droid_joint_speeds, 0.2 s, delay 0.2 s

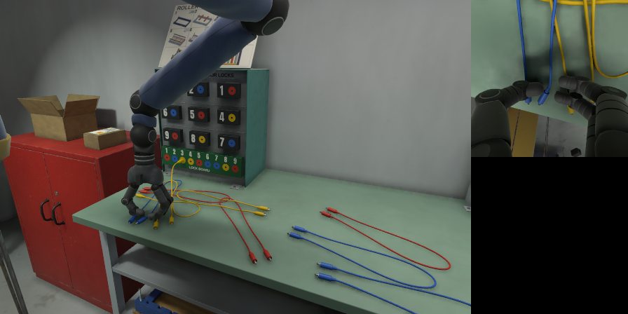R joints 86 17 -126 110 -58 -10 -108, 545 -29 8, -10 -3 -99, 30 -95 0, 20, tips 0 -21 158, 15 24 162, -15 19 160. Torso joints 855. Base. Camera -42 -608 464, 86 40 -31, 42 -91 1

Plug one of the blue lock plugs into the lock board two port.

[0.00, 0.00, 0.00, 0.00, 0.00, 0.00, 0.00, 0.94, 0.000, 0.005, 0.000, 0.000, 0.010, -0.002, 0.000, -0.019, 0.000, 0.000, 0.000, 0.000, 0.00]
